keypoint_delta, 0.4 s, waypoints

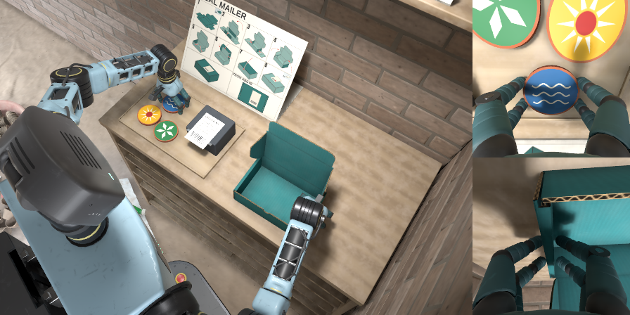R 217 1136 426, 25 90 36, -80 -2 60, 14, tips 19 -16 128, 19 14 128, -19 15 129, -19 -16 129. L -231 1165 843, 0 100 0, -81 0 59, 71, tips 19 43 131, 19 -44 132, -19 -43 132, -19 43 132. Base. Camera 1989, -1 88 47, 100 1 0

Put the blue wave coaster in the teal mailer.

R508473500509509465467510494t500488503i500515502m500513502r500487502 L500500500512500491488500509t499486499i500523498m500522498r500478498 B500500500
